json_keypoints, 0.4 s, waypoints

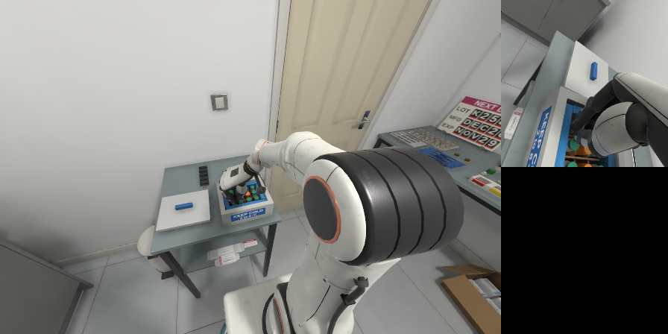R 500 72 108, 10 -10 -99, 31 95 -7, 0, tips 21 59 176, 33 71 178, 9 73 177, -14 57 90, -30 56 80. Base. Camera 22 135 710, 73 -20 -65, -26 -97 0
{"arm": {"points": [488.0, 84.8, 226.9, 497.3, 62.8, 108.9, 503.5, 81.8, 107.5], "thumb": [21.2, 59.0, 175.9], "index": [33.2, 71.4, 177.6], "middle": [8.8, 72.6, 177.1], "ring": [-14.0, 57.1, 89.7], "little": [-29.7, 56.2, 80.3]}, "base": [0.0, 0.0, 0.000]}

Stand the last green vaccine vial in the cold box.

{"arm": {"points": [490.2, 85.4, 227.4, 499.6, 63.4, 109.3, 505.8, 82.3, 108.0], "thumb": [21.3, 61.5, 175.7], "index": [33.6, 72.2, 177.6], "middle": [9.5, 72.8, 176.9], "ring": [-13.8, 59.0, 84.9], "little": [-29.2, 56.7, 77.1]}, "base": [0.0, 0.1, 0.000]}
